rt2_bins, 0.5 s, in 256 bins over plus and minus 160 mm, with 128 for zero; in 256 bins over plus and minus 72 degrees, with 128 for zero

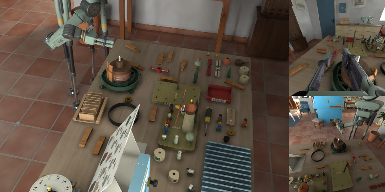R 697 -69 228, 48 84 -25, 87 -50 -1, 32. Base. Camera 2209 -729 1251, -64 38 -66, 50 87 2

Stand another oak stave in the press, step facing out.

0 128 128 128 128 128 128 186 123 204 120
